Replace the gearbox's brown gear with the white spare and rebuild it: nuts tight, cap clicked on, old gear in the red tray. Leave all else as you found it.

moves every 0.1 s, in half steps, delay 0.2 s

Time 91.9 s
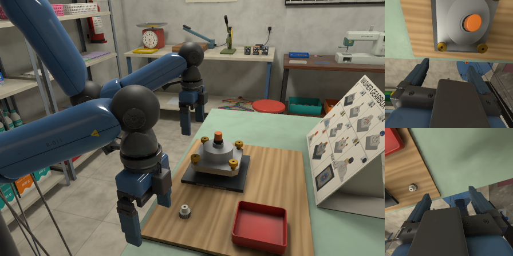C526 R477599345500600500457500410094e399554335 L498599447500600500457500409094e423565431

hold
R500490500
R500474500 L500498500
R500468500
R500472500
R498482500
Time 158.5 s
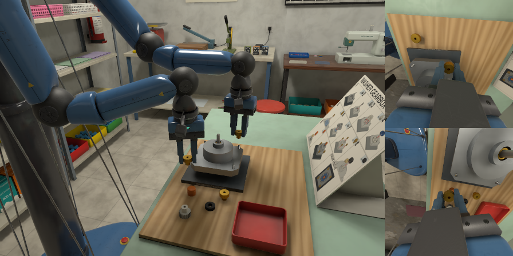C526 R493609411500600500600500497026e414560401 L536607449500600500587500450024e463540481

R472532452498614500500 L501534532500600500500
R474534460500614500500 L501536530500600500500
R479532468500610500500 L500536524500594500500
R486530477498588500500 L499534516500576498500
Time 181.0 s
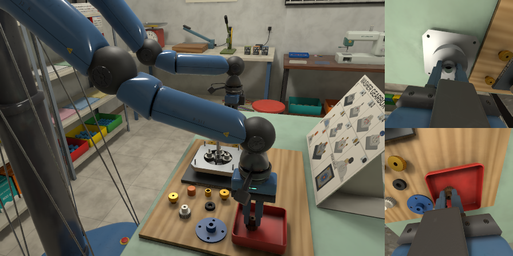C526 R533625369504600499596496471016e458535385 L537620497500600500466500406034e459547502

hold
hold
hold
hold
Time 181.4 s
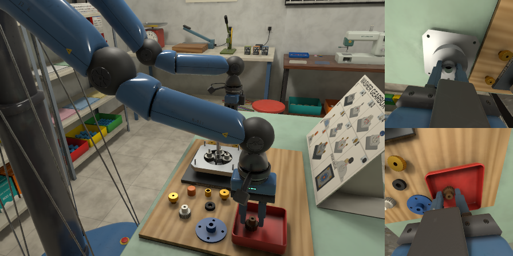C526 R532625369504600499596496471031e458535385 L537620497500600500466500406034e459547502

R498492500500500502500
R498484500500500504500
R498478500
R496476500500500502500
R484480503500500504500
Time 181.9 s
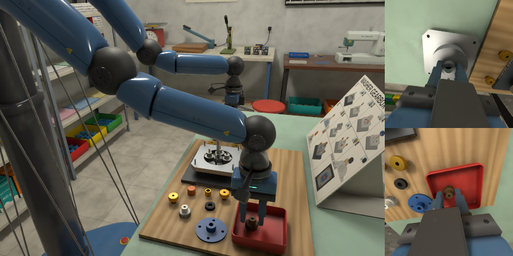C526 R532623369503600500596497471031e458535385 L537620497500600500466500406034e459547502

R469482509500500504500
R447486515
R430488520
R416490526
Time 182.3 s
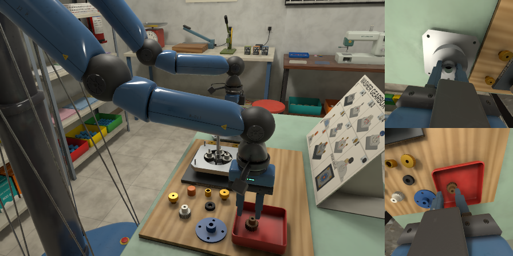C526 R529619370500600500596500471031e453540387 L537620497500600500466500406034e459547502

R408492526
R406496527
R410498528
R420500525
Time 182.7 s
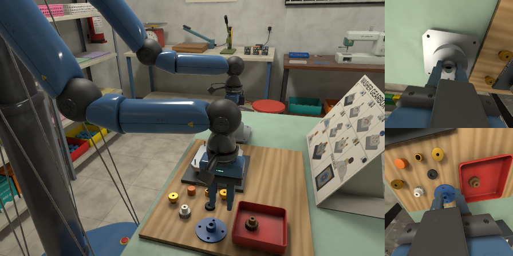C526 R512616375501600500596499471031e433553391 L537620497500600500466500406034e459547502

R434502520
R455502512
R474504506
R488508503
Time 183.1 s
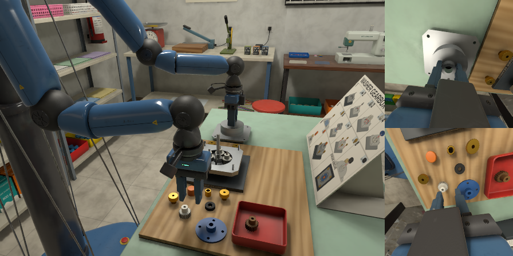C526 R494616381501600499596499471031e415560395 L537620497500600500466500406034e459547502

R496510502
R498506500
hold
hold
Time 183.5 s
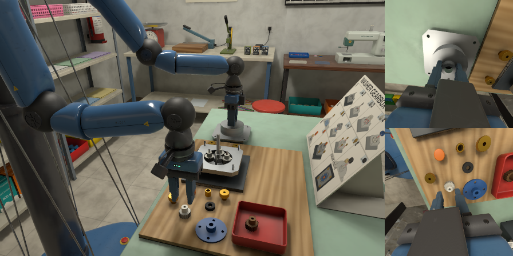C526 R491617382500600500596500471031e412560396 L537620497500600500466500406034e459547502

hold
R502508500
R506518499
R504530500
R500536500500500500469
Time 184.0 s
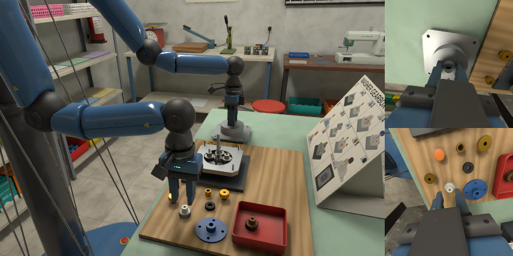C526 R491618382500600500596500471031e412560396 L537620497500600500466500406034e459547502

R498526500
R500512500
hold
hold
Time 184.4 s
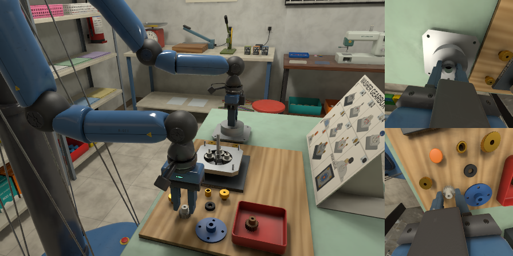C526 R491625382500600500596500471031e413560396 L537620497500600500466500406034e459547502

hold
R498500500
hold
hold
R498486500
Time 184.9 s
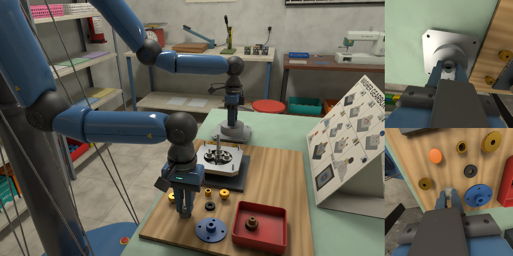C526 R492626382500600500596500471016e413560396 L537620497500600500466500406034e459547502

R500470502
R507460515
R515452531
R527446552
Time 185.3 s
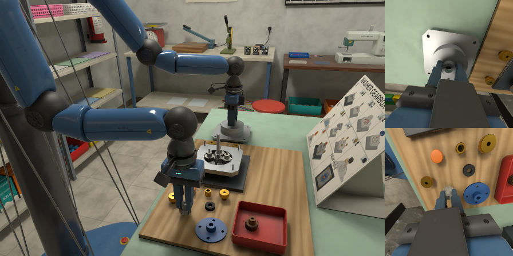C526 R492622382500600500596500471016e413560396 L537620497500600500466500406034e459547502

R539444571
R546444584
R551442592
R551446594
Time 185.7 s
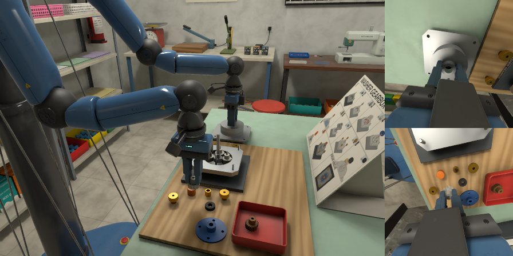C526 R499610395500600499596500471016e418559398 L537620497500600500466500406034e459547502

R549450592
R541456581
R534466565
R524482544
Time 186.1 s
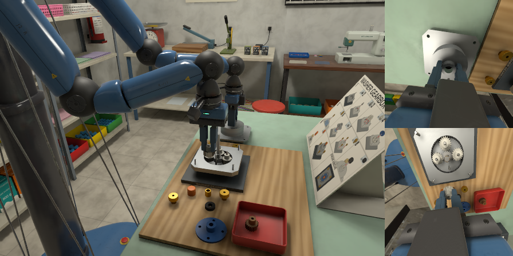C526 R510598416500600499596500471016e431554404 L537620497500600500466500406034e459547502

R514496525
R505514510
R498532502
R498540500
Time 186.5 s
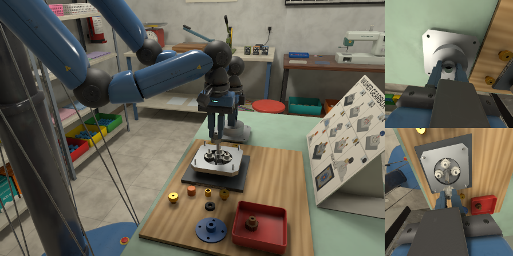C526 R515595424500600500596500471016e438551408 L537620497500600500466500406034e459547502

R498540500
R498528500
R500514500
R500504500
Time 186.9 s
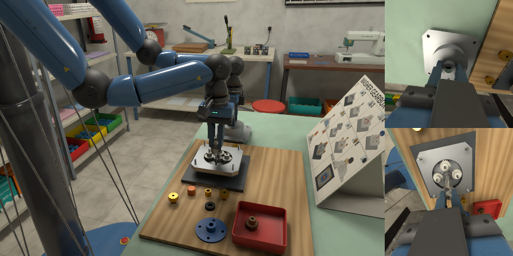C526 R515604425500600500596500471016e437551408 L537620497500600500466500406034e459547502

hold
hold
R498502498
R498506498
R500508500
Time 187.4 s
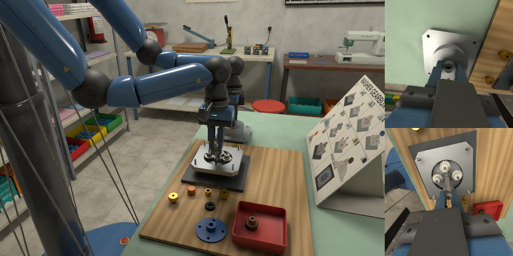C526 R515605425500600500596500471016e437551408 L537620497500600500466500406034e459547502

R500510500
R498510500
R498508500
hold
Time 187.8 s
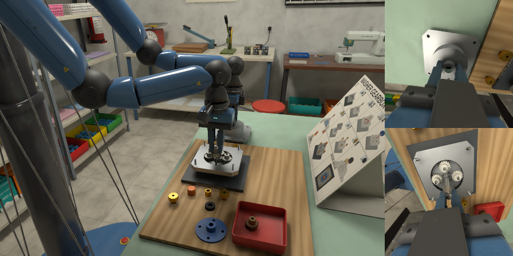C526 R515608424500600500596500471016e437551408 L537620497500600500466500406034e459547502

hold
hold
R498508500
R498520500
R498532500
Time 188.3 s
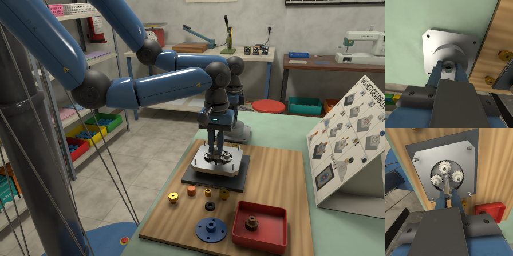C526 R515609424500600500596500471016e437551408 L537620497500600500466500406034e459547502

R498538500
R498526500
R498510500500500500515
R498504500
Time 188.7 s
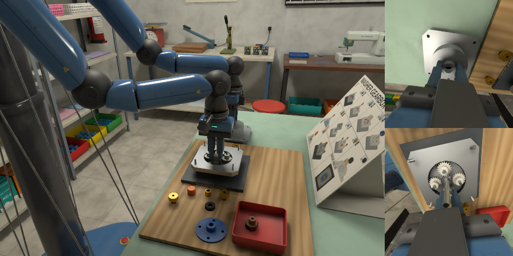C526 R515615424500600500596500471016e437551408 L537620497500600500466500406034e459547502

hold
hold
hold
R500498500
